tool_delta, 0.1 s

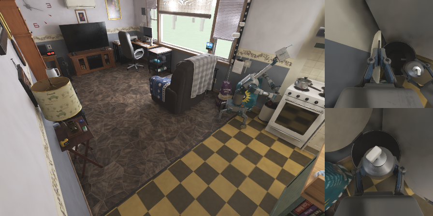R 2036 1529 2344, 70 70 15, 21 -1 -98, 60. L 2120 1383 2418, 71 70 -11, -44 32 -84, 5. Base. Camera 1993, 0 59 81, 100 0 0

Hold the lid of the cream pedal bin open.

R531501539500500500491 L499500502500499500495 B500500500
